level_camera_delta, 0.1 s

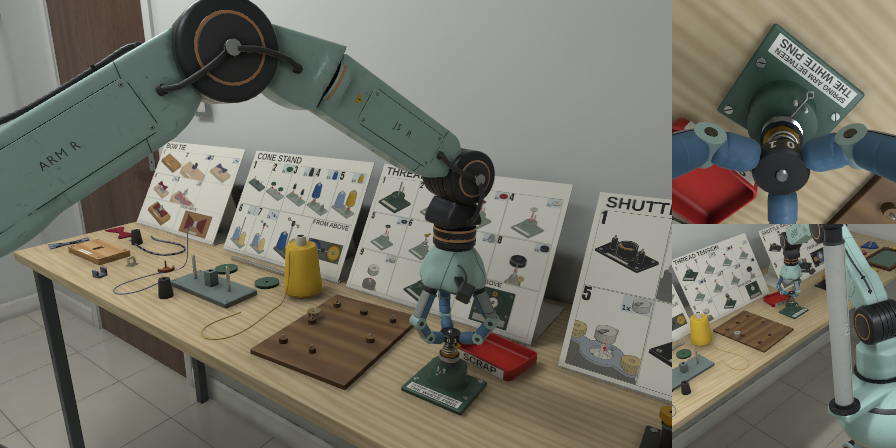R 162 379 667, -1 100 0, -84 0 54, 27, tips 0 -24 132, 18 9 132, -18 9 132. Camera 459, -1 28 96, 100 2 0

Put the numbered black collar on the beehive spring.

R500506500500500500485t500503499i496497498m503498498
